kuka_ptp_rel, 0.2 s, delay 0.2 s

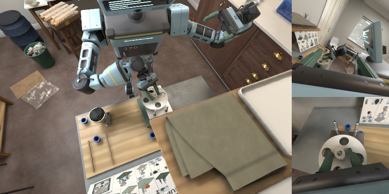R joints 103 18 -74 121 -135 89 61, 481 40 185, 57 36 -74, 54 -84 1, 46. L joints 49 64 36 119 -40 75 -2, 340 325 474, 31 -95 -7, -90 -31 31, 110. Torso joints 397. Base. Camera 849 -69 900, -46 7 -89, 17 99 0

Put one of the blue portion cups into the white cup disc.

R: PTP_REL {A1 1.19, A2 0.93, A3 1.84, A4 1.41, A5 2.43, A6 1.28, A7 -0.35}
